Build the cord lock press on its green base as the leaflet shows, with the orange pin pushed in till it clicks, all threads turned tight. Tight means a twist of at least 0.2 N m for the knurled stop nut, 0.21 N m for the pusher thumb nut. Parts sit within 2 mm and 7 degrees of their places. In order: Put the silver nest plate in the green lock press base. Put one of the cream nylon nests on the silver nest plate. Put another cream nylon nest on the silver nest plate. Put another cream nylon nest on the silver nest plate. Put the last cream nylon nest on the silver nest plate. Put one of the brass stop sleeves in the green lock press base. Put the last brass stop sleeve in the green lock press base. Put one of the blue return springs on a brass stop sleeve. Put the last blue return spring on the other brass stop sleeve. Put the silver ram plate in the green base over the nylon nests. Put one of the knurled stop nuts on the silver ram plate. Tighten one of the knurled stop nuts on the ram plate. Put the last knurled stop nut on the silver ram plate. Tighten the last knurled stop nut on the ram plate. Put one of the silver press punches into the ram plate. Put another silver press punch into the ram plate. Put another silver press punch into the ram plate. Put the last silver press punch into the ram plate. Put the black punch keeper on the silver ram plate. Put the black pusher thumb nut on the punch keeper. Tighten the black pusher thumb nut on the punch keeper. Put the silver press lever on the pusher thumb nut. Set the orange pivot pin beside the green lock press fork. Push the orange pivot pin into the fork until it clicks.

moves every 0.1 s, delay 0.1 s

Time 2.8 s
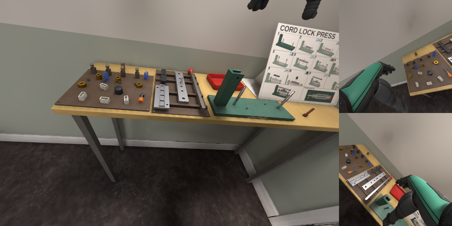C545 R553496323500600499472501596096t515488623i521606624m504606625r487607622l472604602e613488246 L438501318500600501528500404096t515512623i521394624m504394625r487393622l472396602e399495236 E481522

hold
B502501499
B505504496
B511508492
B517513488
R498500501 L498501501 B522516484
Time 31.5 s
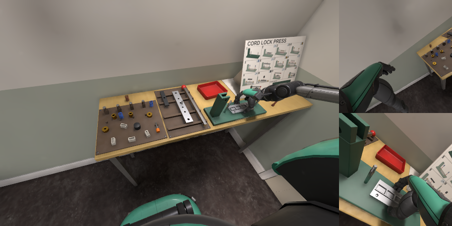C551 R601612354502600499474502597048t515514625i523577626m506577625r490542556l478541551e624524259 L395525270500600501529501404096t515512623i521394624m504394625r487393622l472396602e381524179 E482542

Rt500499500i500503500m500502500
Rt500499500i500503500m500503500
Rt500494500i500508500m500507500r500499502l500499501
Rt500493500i500511500m500508500r500499504l500499503
Ri500510499r500497505
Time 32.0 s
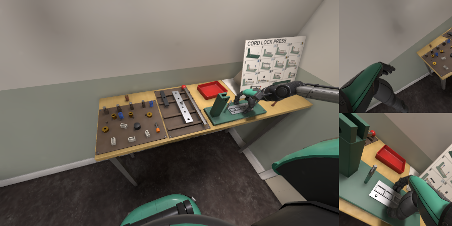C551 R601612354502600499474502597056t515511625i524581626m506582625r490542556l478541551e624524259 L395525270500600501529501404096t515512623i521394624m504394625r487393622l472396602e381524179 E482542

Rt500498500i500504500r500499506l501499506
R500497500i500499500
R500492500i500497500r500501503l501499504
R500489500r500500502
Rr500500502
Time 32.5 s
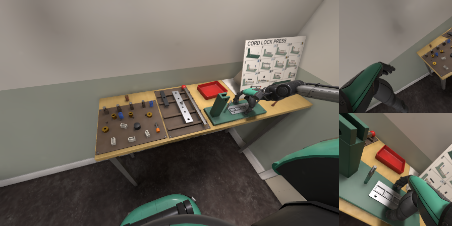C551 R601611354502600499474502597067t515506625i524589625m506587625r490540564l479539558e624523258 L395525270500600501529501404096t515512623i521394624m504394625r487393622l472396602e380524179 E482542

R500498499
hold
hold
R497490499500498500500t500503500i500495500m500496500
R493478497500496499500t500509500i500489500m500490500
R484467494501493499500t500511500i500487500m500488500
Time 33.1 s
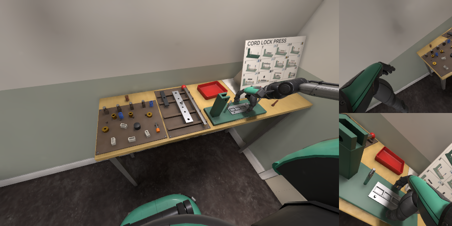C551 R600608353502600499473502596065t515506625i524586625m506586625r490540566l479539559e624522257 L395525270500600501529501404096t515512623i521394624m504394625r487393622l472396602e380524179 E482542

R475463491501489500500t500510500i500488500m500488500
R468460488501486500500t500510500i500489500m500489500
R464460487501484500500t500510500i500496500m500495500
R462460486501484500500t500502500m500499500
R463463487501485500500t501507498i500495499m500494499r500500499
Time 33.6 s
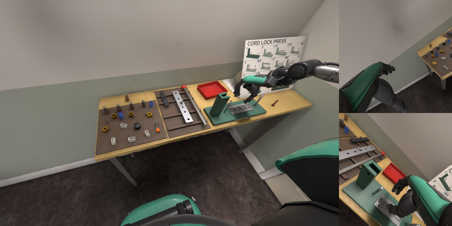C551 R587589349503600502454500589031t515522625i524568625m506569625r490540566l479539559e625517251 L395525270500600501529501404096t515512623i521394624m504394625r487393622l472396602e381524179 E482542

R467473488502484500500t500502500i500498500m500498500r499500500
R470484489502483500500t500506499i500498500m500498499
R463494487502482500500t501514497i499495499m500495498r500500498l500501498
R455498485501482499500t500499500i500501500m500501500r500500501l500500501
R458501485501482499500t500495501m500502501r500500501l500500501
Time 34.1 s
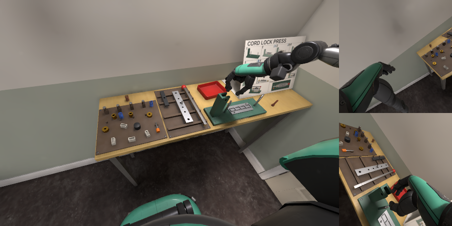C551 R569577343503600506430498572018t515532623i523565625m506565624r490540565l479539559e625517251 L395525270500600501529501404096t515512623i521394624m504394625r487393622l472396602e380524179 E482542

R466502488502482500500
R466506487502481500500
R461511486502481500500
R457514485502482500500
R456515485502483500500
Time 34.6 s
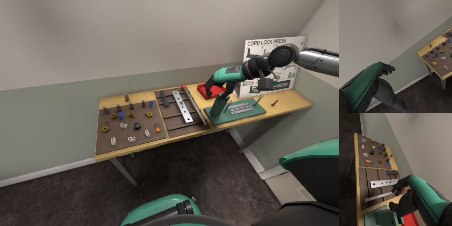C551 R548580336502599510411497545025t515527624i524567625m506567625r490540566l478539560e624523259 L395525270500600501529501404096t515512623i521394624m504394625r487393622l472396602e380524179 E482542

R456515485502482500500
R457515484502481500500
R458514485502481499500
R459514485502481499500
R458515485503481500500e480523528
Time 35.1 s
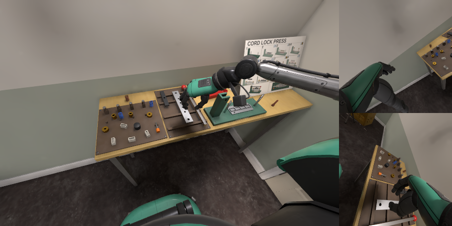C551 R526588329499599514401497513025t515527624i524567625m506567625r490540566l478539560e619535273 L395525270500600501529501404096t515512623i521394624m504394625r487393622l472396602e380524179 E482542

R458515485503481500500e476523528
R458514485502481500500
R458514485502481500500
R458515485503481500500
R458515485502482499500
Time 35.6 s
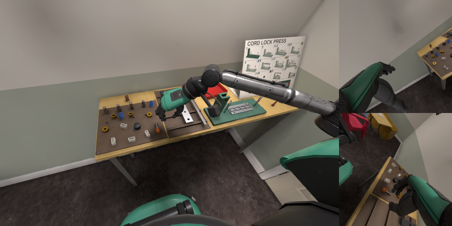C551 R503595321494598517402498478025t515527624i524567625m506567625r490540566l478539560e606549288 L395525270500600501529501404096t515512623i521394624m504394625r487393622l472396602e381524179 E482542

R459516485502483499500
R462517486502484500500
R474517491502488500500
R487516495501492500500
R496513498
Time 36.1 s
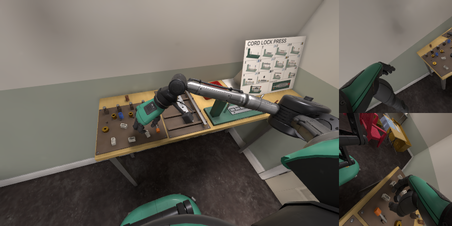C551 R484604315490598518413500451025t515527624i524567625m506567625r490540566l478539560e588559298 L395525270500600501529501404096t515512623i521394624m504394625r487393622l472396602e381524179 E482542

R500509500
R501505501
R500502500e501497501
hold
hold
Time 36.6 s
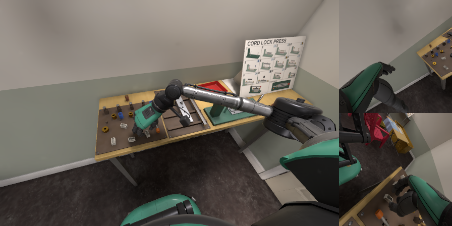C551 R483609314489598518415500448025t515527624i524567625m506567625r490540566l478539560e587561298 L395525270500600501529501404096t515512623i521394624m504394625r487393622l472396602e381524179 E482542

hold
R501503499500502501500
R500506499500504501500
R500509499500504500500
R500510500
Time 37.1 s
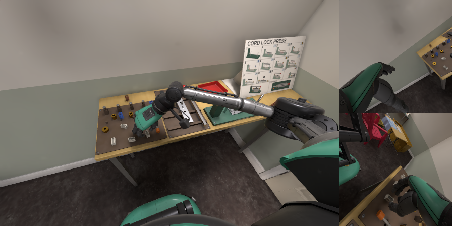C551 R482610314489598518413499451025t515527624i524567625m506567625r490540566l478539560e588561297 L395525270500600501529501404096t515512623i521394624m504394625r487393622l472396602e381524179 E482542

R501508500
R500505500
R500502500
hold
hold
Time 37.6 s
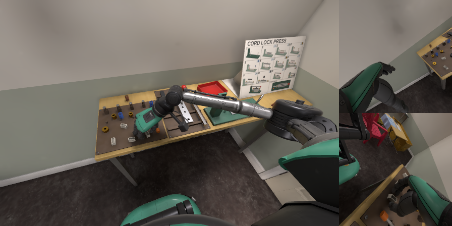C551 R483613314490598518412500452025t515527624i524567625m506567625r490540566l478539560e587562297 L395525270500600501529501404096t515512623i521394624m504394625r487393622l472396602e381524179 E482542

Rt500505500i500496500m500496500
hold
Ri500496500m500495500
Rt500504500i500496500m500496500
Ri500496500m500496500
Rt500503500i500496500m500495500
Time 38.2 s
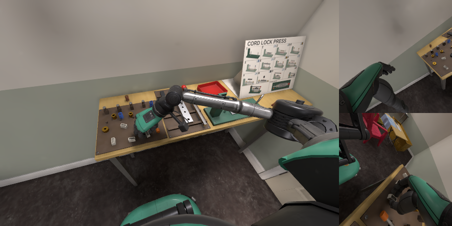C551 R483613314490598518412500452013t515533624i524561625m506560625r490540566l478539560e588562297 L395525270500600501529501404096t515512623i521394624m504394625r487393622l472396602e381524179 E482542

Rt500504500i500496500m500495500
Rt500499500i500495500m499500500
Rt500504499i500499500m500499499
Rt500509497i499498499m500497498r500500498l501500498
Rt501513496i499497498m500495498r500500497
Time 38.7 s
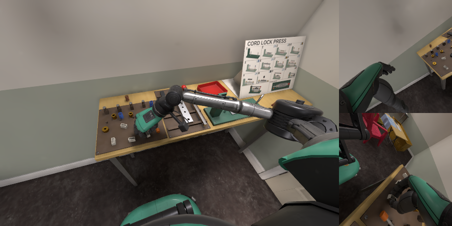C551 R483613314490598518412500452010t515533625i524558626m506558625r490540566l478539560e587562297 L395525270500600501529501404096t515512623i521394624m504394625r487393622l472396602e381524179 E482542

Rr500500497l501500497
R500494500i499495498m500494498r500500497
R501485500r500500497l501500497
R507478505500503500500r500500497
R517477512500509500500
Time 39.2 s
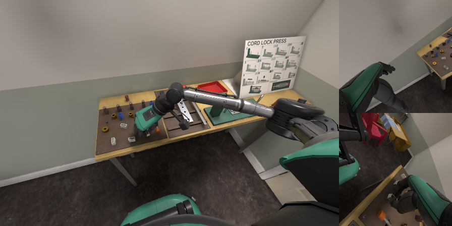C551 R483609314490598518412500452008t515535624i524558625m507557625r490540561l479539555e588561297 L395525270500600501529501404096t515512623i521394624m504394625r487393622l472396602e381524179 E482542

R528479520499514500500r500501497l500500498
R536480526500516500500
R540480529500516500500
R542481530500517500500m499494497r500501498l500501499
R542481530500518500500
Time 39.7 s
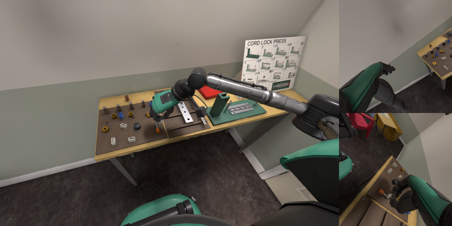C551 R500599326494598520403499476008t515535624i523558625m507557625r490541558l479539553e600553292 L395525270500600501529501404096t515512623i521394624m504394625r487393622l472396602e380524179 E482542

R542481529500518500500
R543481527500518500500t501511497r499501499l500501499
R544481524500519500500
R545481520500519499500
R546480516500519499500
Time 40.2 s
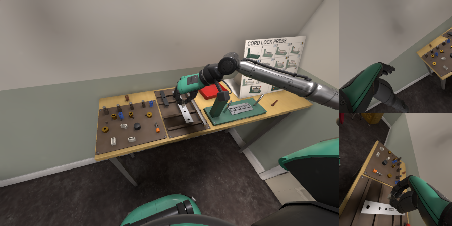C551 R523589340501598521400499510008t516535624i523558625m506557625r490542556l478541551e613543281 L395525270500600501529501404096t515512623i521394624m504394625r487393622l472396602e381524179 E482542

R547480513500519500500
R547481511500519500500
R547481510500518500500
R548481510500517499500
R547485509500517499500
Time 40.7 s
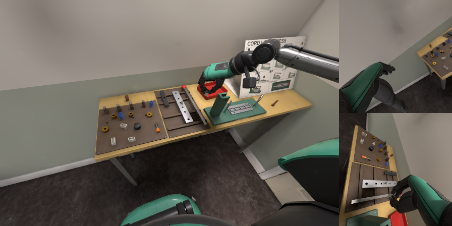C551 R548579346508598519409499542008t516535624i523558625m506557625r490542556l478541551e622529267 L395525270500600501529501404096t515512623i521394624m504394625r487393622l472396602e381524179 E482542

R544492508500518500500e506486478
R541498507500518500500
R539501507500518500500
R540508508500518500500
R543517509500517499500
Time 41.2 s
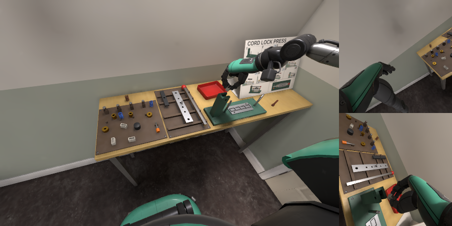C551 R570576350514598515427499569008t516535624i523558625m506557625r490542556l478541551e625521256 L395525270500600501529501404096t515512623i521394624m504394625r487393622l472396602e380524179 E482542

R546524509500516499500
R547526509500517500500
R547527508500518500500
R547528508500518500500
R546528508500516499500
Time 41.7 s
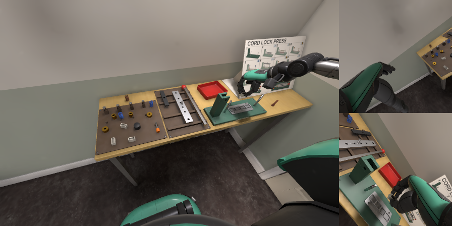C551 R594589354518598510452500588008t516535624i523558625m506557625r490542556l478541551e625518252 L395525270500600501529501404096t515512623i521394624m504394625r487393622l472396602e380524179 E482542

R543528509501515499500
R534526507501512499500
R520524504500509500500
R509518502500505500500
R502512500
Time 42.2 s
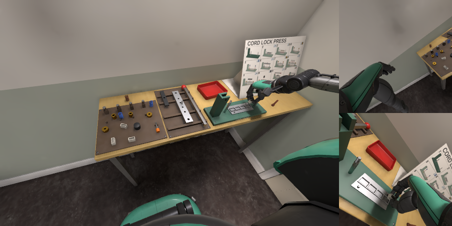C551 R612603356519598506472500596008t516535624i523558625m506557625r490542556l478541551e625520255 L395525270500600501529501404096t515512623i521394624m504394625r487393622l472396602e380524179 E482542

R500506500
R500503500
hold
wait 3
R500501500
R500503500500498500500
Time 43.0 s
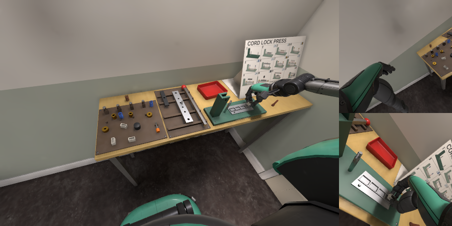C551 R612606356520598506473500596008t516535624i523558625m506557625r490542556l478541551e625521256 L395525270500600501529501404096t515512623i521394624m504394625r487393622l472396602e381524179 E482542

R500505501500496500500
R500505501
R499504500499499500500
R499503499
R500502499
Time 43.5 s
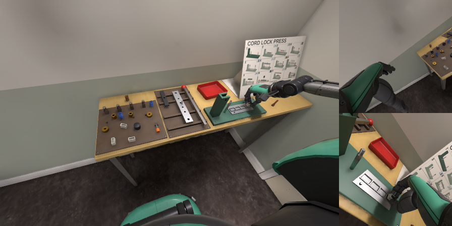C551 R612608357520598506469500595008t516535624i523558625m506557625r490542556l478541551e624522257 L395525270500600501529501404096t515512623i521394624m504394625r487393622l472396602e380524179 E482542

R501502500
R500502500
R500502500
R500502500
hold
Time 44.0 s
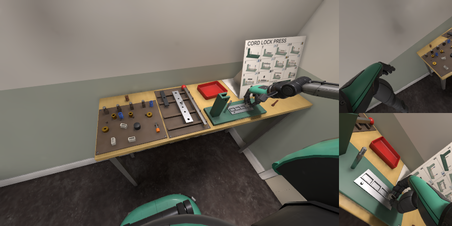C551 R612609357520598506469501595008t516535624i523558625m506557625r490542556l478541551e624523257 L395525270500600501529501404096t515512623i521394624m504394625r487393622l472396602e380524179 E482542

hold
hold
Rt500507498i500497499m500496499
Rt500502500i500499500m500499500
Rt500499500i500501500m500501500
Rt500499500i500502500
